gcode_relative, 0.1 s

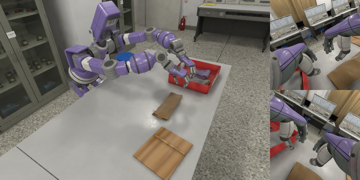R 756 -4 945, 12 17 -98, 98 13 14, 31, tips 15 24 124, 21 70 126, 4 70 125, -13 70 122. L 756 76 944, 9 -30 -95, -98 14 -14, 32, tips 15 -23 125, 21 -70 125, 4 -70 125, -13 -70 121. Base. Camera 1013 -894 1543, -46 67 -59, 84 54 -4

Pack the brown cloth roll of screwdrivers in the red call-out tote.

T1 G91 G1 X0.0 Y0.0 Z0.0 A0.0 B0.0 C0.0 S31.7
T2 G91 G1 X0.0 Y0.0 Z0.0 A0.0 B0.0 C0.0 S31.7
M100 (base) -0.2 -14.1 0.1
